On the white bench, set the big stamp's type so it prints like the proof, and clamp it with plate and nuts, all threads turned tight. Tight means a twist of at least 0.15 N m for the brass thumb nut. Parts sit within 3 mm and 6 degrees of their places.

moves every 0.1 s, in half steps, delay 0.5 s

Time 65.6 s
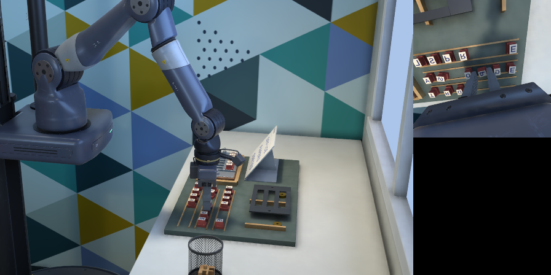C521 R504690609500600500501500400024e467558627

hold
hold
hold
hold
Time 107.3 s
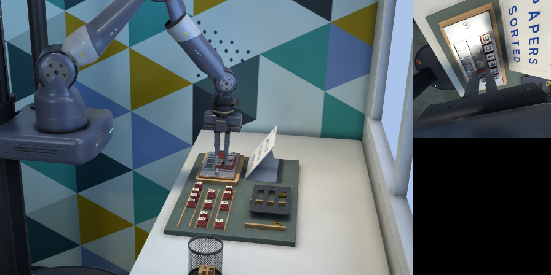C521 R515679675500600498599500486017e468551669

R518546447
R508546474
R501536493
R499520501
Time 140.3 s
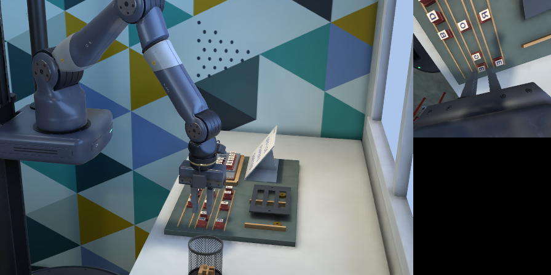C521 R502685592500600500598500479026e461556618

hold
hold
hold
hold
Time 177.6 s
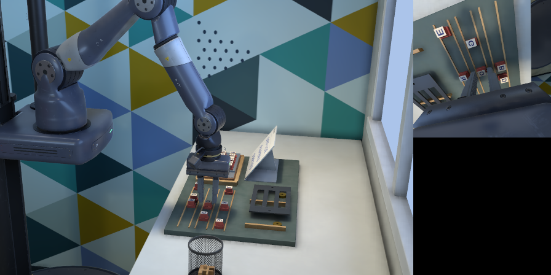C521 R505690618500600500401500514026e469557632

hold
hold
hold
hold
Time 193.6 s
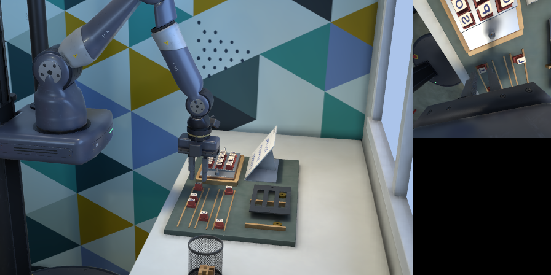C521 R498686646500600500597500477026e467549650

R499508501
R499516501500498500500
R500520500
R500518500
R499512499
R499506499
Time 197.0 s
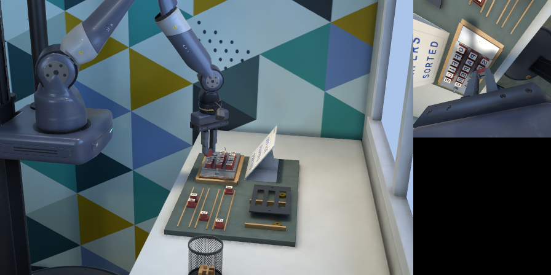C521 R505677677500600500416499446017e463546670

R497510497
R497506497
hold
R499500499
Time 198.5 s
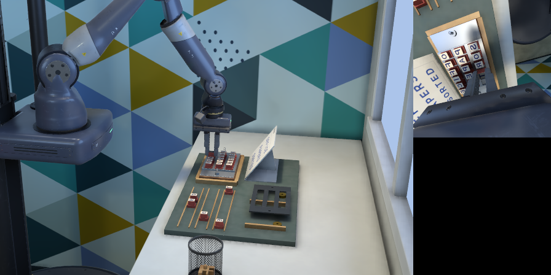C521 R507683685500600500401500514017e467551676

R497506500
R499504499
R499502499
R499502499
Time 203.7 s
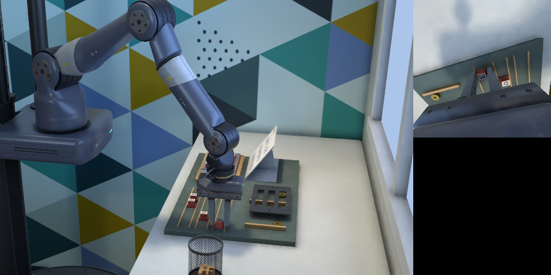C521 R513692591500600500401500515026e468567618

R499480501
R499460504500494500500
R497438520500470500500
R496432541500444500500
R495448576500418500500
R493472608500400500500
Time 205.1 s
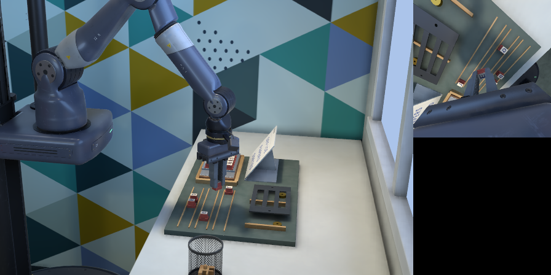C521 R511677620500600499434499424017e465550637

R491498623501392501500
R491500620501394499500
R494500606501406499500
R495502591503420500500
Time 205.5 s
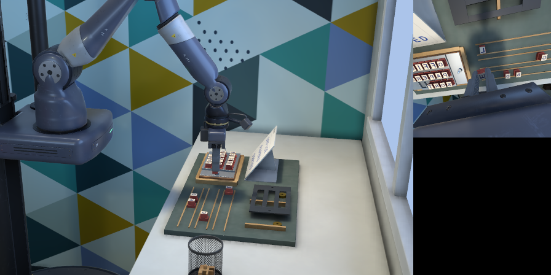C521 R510677648500600500511500401017e465547652

R495512562503440500500
R496520533501460501500
R497520511500480500500
R499516501501494499500
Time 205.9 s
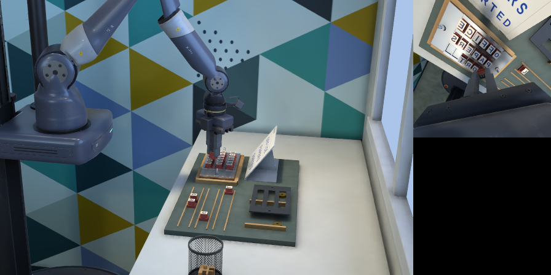C521 R508677675500600499580500439017e465547669

R499510499
R499506499500500500500
hold
R499500499
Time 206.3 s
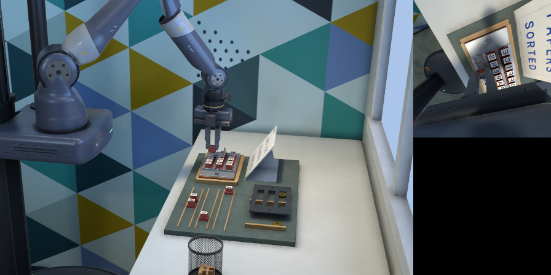C521 R508680689499600500598501483017e465549678

hold
hold
hold
hold
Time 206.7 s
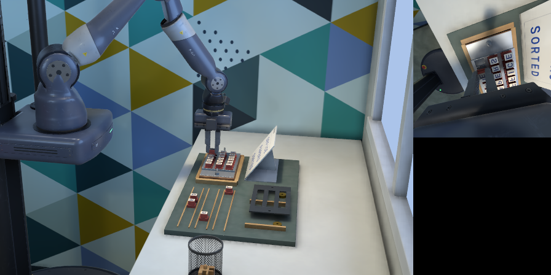C521 R508683690500600500599500486017e467551678

hold
R499502499
R500506500497500500500
R500506500
hold
R499500499
R499502499
R499504499
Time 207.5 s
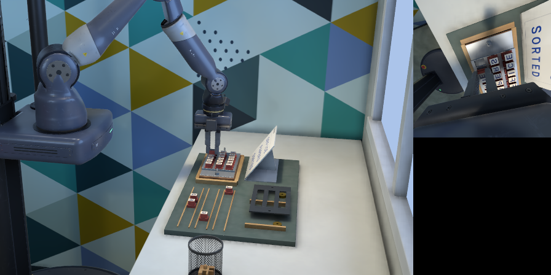C521 R508683690500600500599500486017e467551678

R499504499
R499504499
R499506499
R499504499
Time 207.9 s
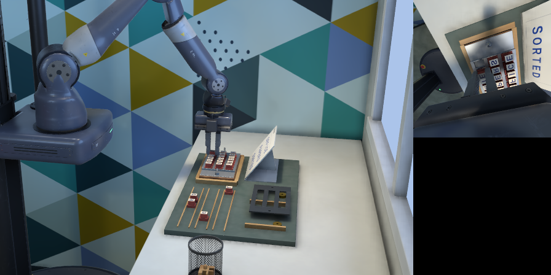C521 R508684690500600499599500485017e467552679

hold
R499500499
hold
hold
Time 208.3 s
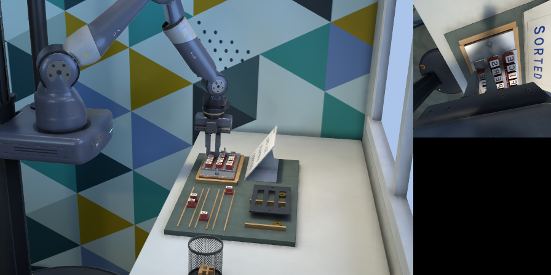C521 R508685690500600499599500486017e468553679

R499500499500500500510
R499500499500500500504
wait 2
R499488499
R499470499
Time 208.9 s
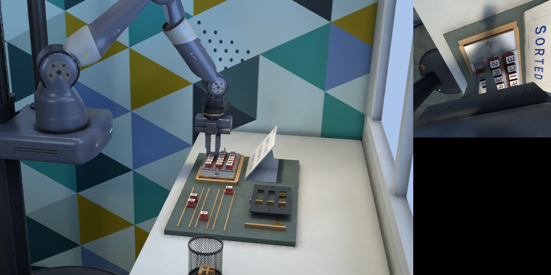C521 R508686690500600499599500486018e468554679

R494458480500500500505
R485456446
R482466413
R478484389501500499500
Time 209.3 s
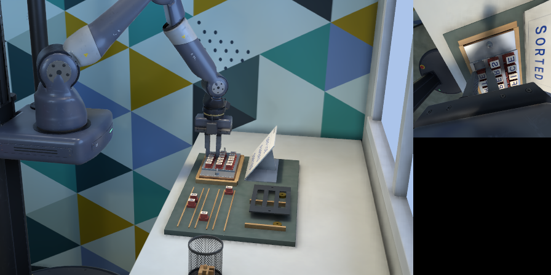C521 R508686690500600499599500486021e468554680

R475496377
R473498373
R472498374500500500500
R472500374
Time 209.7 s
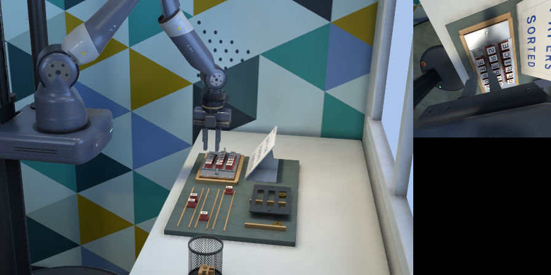C521 R506678682500600499599500486026e464548675

R475506380
R478518391500500500500
R482530418
R490536453
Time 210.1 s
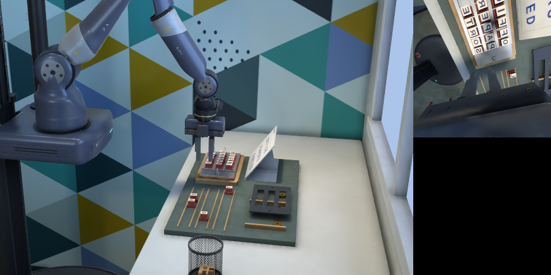C521 R501677656500600500599500486026e462543659

R496532482
R499524496
R499514501
R500506500
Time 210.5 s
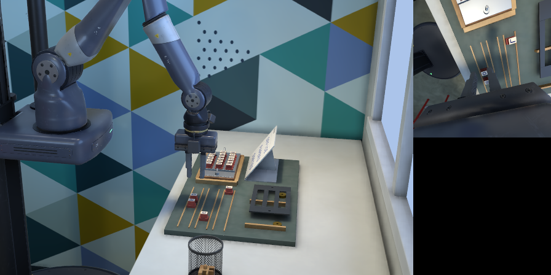C521 R496679631500600500599500486026e461544643

R500504500
hold
hold
hold
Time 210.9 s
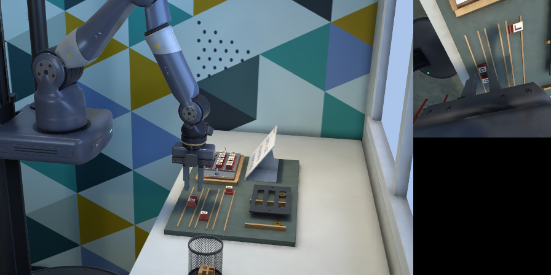C521 R495686627500600500599500486026e464549637

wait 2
R499508501
R500516503
R500520503
R500520500
R499514499
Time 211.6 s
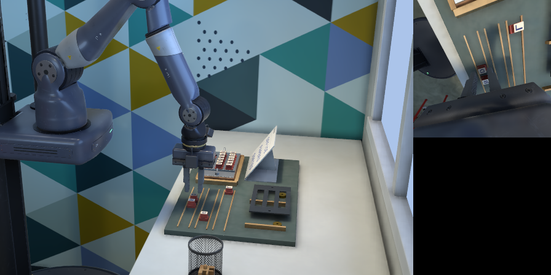C521 R495687627500600500599500486026e465550637

R499506499
hold
hold
R497500500500500500486
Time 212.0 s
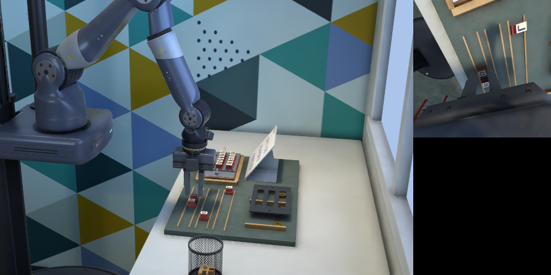C521 R495690628500600500599500486026e467552637

hold
hold
hold
hold
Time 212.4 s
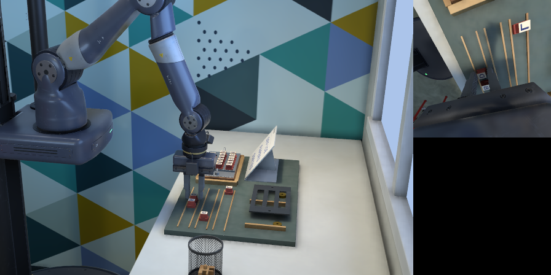C521 R495692628500600500599500486026e468554637

hold
R500482500
R500462503
R502440518
R505430538
R513446572
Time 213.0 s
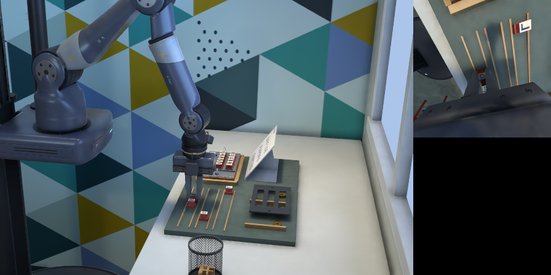C521 R495692628500600500599500486017e468554637

R519472603
R521490616
R522496617
R524500619
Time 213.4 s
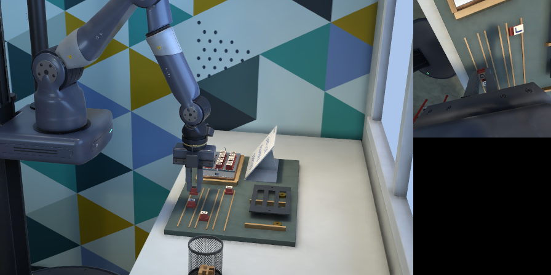C521 R496685629500600500599500486017e464548639

R522500617
R521500619
R522500617
R519502603
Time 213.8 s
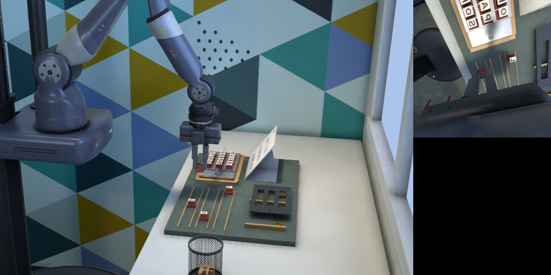C521 R500677649500600499599500486017e462543653

R515506585
R509514551
R504522524
R501520507
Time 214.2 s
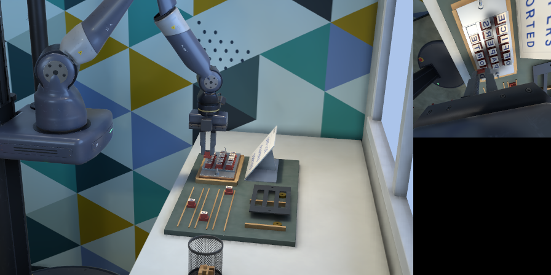C521 R505677675500600499599500486017e463545669

R499514501
R499506499
R499504499
hold
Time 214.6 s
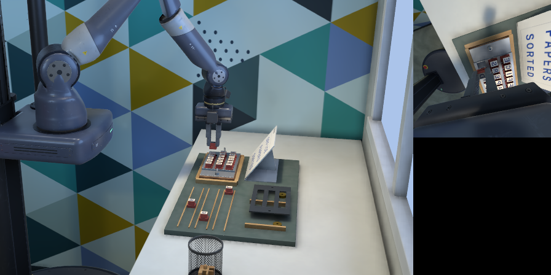C521 R508679694500600499599500486017e464549680

hold
hold
R497500497
hold
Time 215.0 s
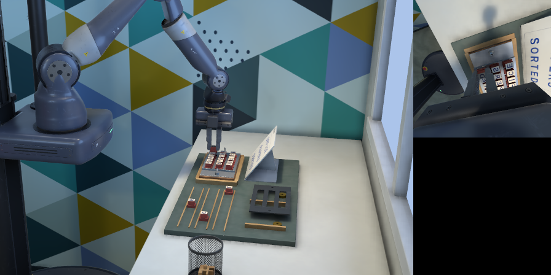C521 R509682695500600500599500486017e466552681

hold
hold
hold
hold
hold
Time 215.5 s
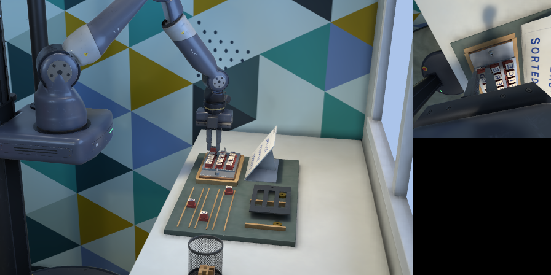C521 R509683695500600500599500486017e467552681

hold
R500500497
R500504497
R500506497499500501500
R499504499
R499504499
R499504499
R499506499
R499506499
R499504499
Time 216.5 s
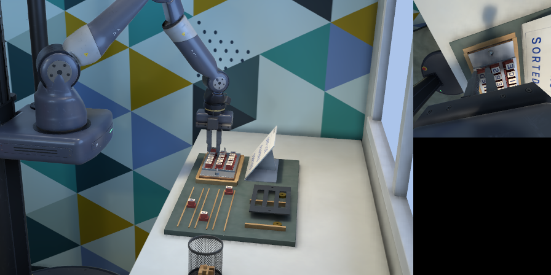C521 R509684695500600499599500486017e467553682

hold
R499500499
hold
hold
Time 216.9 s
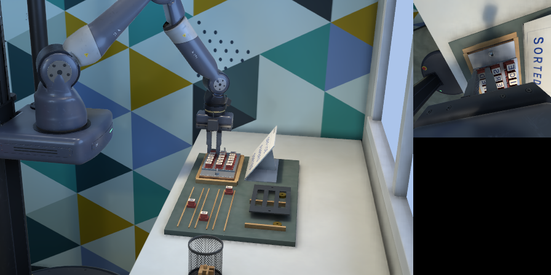C521 R509685695499600499599501486017e468554682

R499500499500500500510
R499500499500500500504
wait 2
R499488499
R499474499
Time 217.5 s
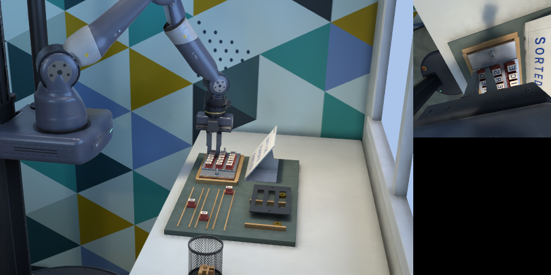C521 R509686695499600499599501486017e468555682

R499448499501500499533
R500420497
R515422476500500500500
R543448442497500500500
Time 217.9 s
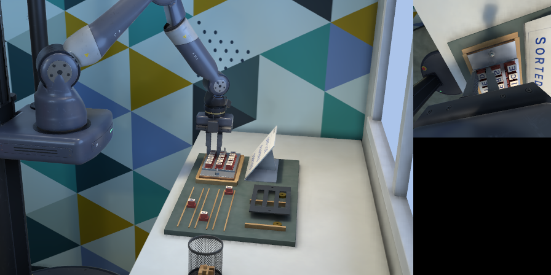C521 R509686695499600499599501486021e468555682

R564478414
R573492403
R574498399497500500500
R572500400
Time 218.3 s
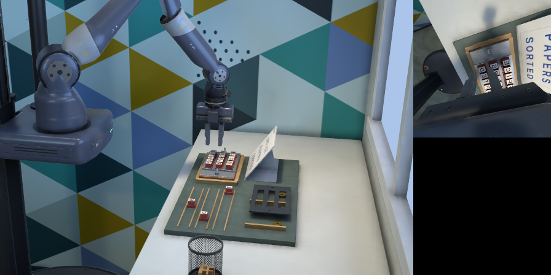C521 R509676695500600500599500486033e463548680

R572502400497498500500
R571504402
R570512406497500500500
R568526407
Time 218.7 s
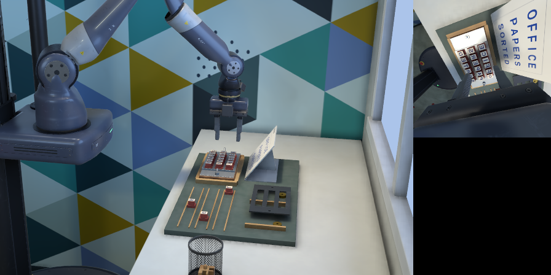C521 R521668678500600499599500486054e465547670

R557542422496500499500
R539558443
R521558470
R508546489
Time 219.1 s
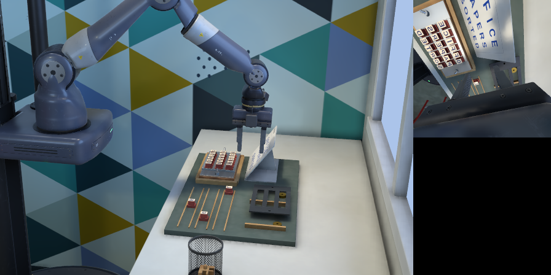C521 R537669657499600497599501486054e473556659

R500530497
R499518499
R500510500
R499506501
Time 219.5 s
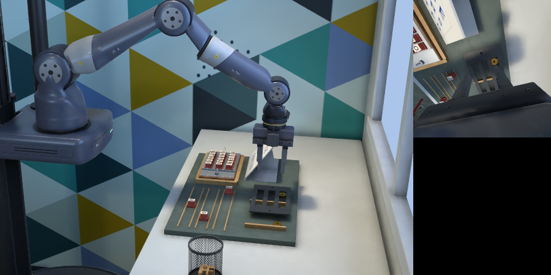C521 R550678640498600495599501486054e481572650

R497502500
R497500500
R499500499
hold
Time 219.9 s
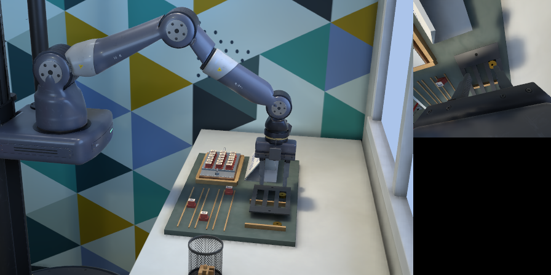C521 R551686638499600495599500486054e484578649

hold
hold
R497508500
R494518500
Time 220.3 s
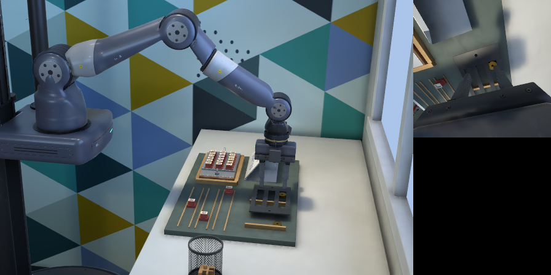C521 R551687638499600494599500486054e484578649

R496522499
R497520497
R499514499
R497508500
hold
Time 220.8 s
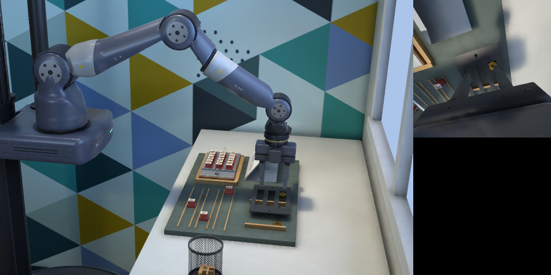C521 R551688638499600494599500486054e484579649

hold
R497504500500500500480
hold
hold
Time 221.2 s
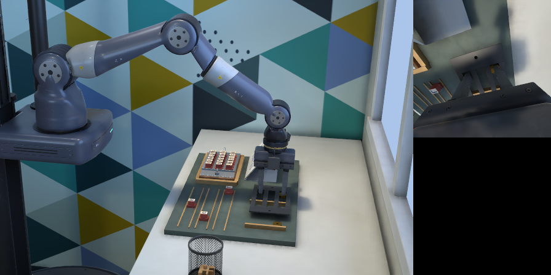C521 R551692638499600494599500486053e485582649

hold
hold
hold
R497490500
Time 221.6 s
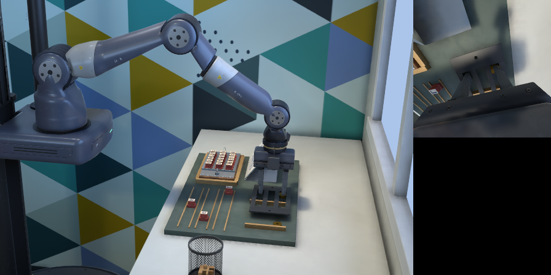C521 R551692638500600494599499486050e485581649

R497474500
R499446499
R497426500
R500410500
R497404503
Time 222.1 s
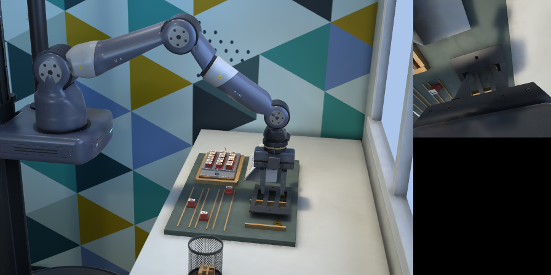C521 R551692638500600494599499486043e485581649

R487408519501500499500
R475422537504500499500
R461446557506500500500
R450472574506500500500
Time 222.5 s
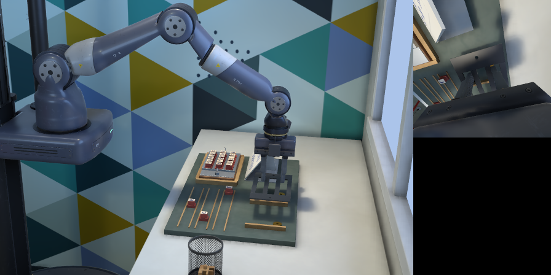C521 R551680638500600495599500486043e483575649

R447488583506500500500
R446494584506498500500
R444498583506500500500
R444498583506500500500
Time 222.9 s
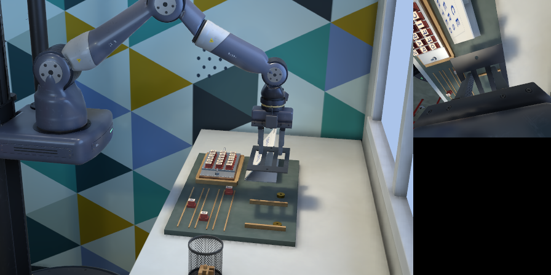C521 R547662644501600497599499486043e476561652

R444502583506500500500
R444506583506500500500
R446514578506500500500
R448528576507500499500
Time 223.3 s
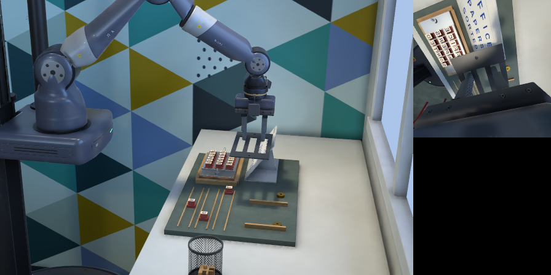C521 R536660662501600501599499487043e469551659

R458546560507500499500
R471558538506500500500
R483556520
R493544507
